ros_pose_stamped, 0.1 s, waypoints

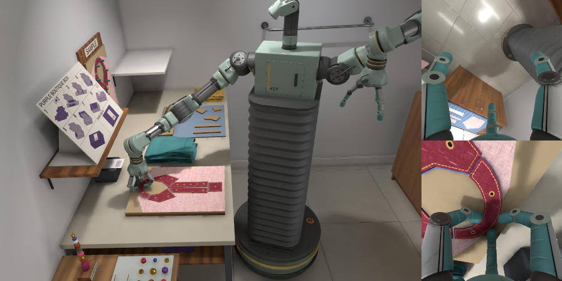R 502 -590 30, 5 -4 -100, 24 -97 6, 30, tips 0 -26 133, 19 10 132, -19 11 132. L 308 330 481, 0 0 -100, 0 -100 0, 142, tips 0 82 147, 71 -41 147, -71 -41 147. Base. Camera 1513 193 1073, -78 -31 -55, -34 94 -5
right_pose: {position: {x: 0.5021, y: -0.5902, z: 0.0296}, orientation: {x: 0.992, y: 0.122, z: 0.025, w: 0.025}}
right_gripper: {position: 0.0297}
right_thumb: {thumb_x: 0.0000, thumb_y: -0.0256, thumb_z: 0.1326}
right_index: {index_x: 0.0188, index_y: 0.0102, index_z: 0.1320}
right_middle: {middle_x: -0.0187, middle_y: 0.0108, middle_z: 0.1319}
left_pose: {position: {x: 0.3082, y: 0.3298, z: 0.4812}, orientation: {x: 1.000, y: 0.000, z: -0.001, w: 0.000}}
left_gripper: {position: 0.1421}
left_thumb: {thumb_x: 0.0000, thumb_y: 0.0820, thumb_z: 0.1466}
left_index: {index_x: 0.0711, index_y: -0.0410, index_z: 0.1465}
left_middle: {middle_x: -0.0711, middle_y: -0.0410, middle_z: 0.1465}
base: {forward: 0.0000, left: 0.0000, turn_left: 0.000}

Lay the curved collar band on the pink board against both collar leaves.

right_pose: {position: {x: 0.5010, y: -0.5911, z: 0.0269}, orientation: {x: 0.992, y: 0.118, z: 0.024, w: 0.026}}
right_gripper: {position: 0.0276}
right_thumb: {thumb_x: 0.0000, thumb_y: -0.0246, thumb_z: 0.1326}
right_index: {index_x: 0.0188, index_y: 0.0092, index_z: 0.1320}
right_middle: {middle_x: -0.0187, middle_y: 0.0098, middle_z: 0.1319}
left_pose: {position: {x: 0.3088, y: 0.3295, z: 0.4812}, orientation: {x: 1.000, y: 0.000, z: 0.000, w: 0.001}}
base: {forward: 0.0007, left: 0.0000, turn_left: 0.000}
